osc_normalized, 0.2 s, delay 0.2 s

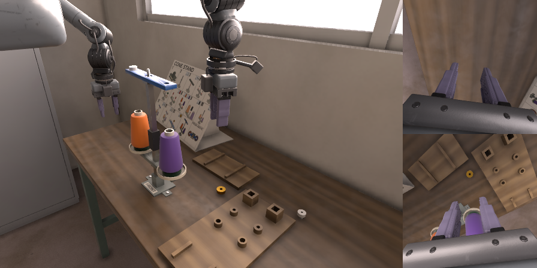R 408 -124 252, 0 0 -100, -34 -94 0, 36. L 282 382 131, 0 0 -100, 99 -13 0, 42. Base. Camera -9 -592 528, 54 70 -46, 80 -61 1

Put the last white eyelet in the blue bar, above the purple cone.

[0.103, -0.190, -0.181, 0.002, -0.008, 0.027, 0.24, 0.000, 0.000, 0.000, 0.000, 0.000, 0.000, 0.10, 0.000, 0.000, 0.000]
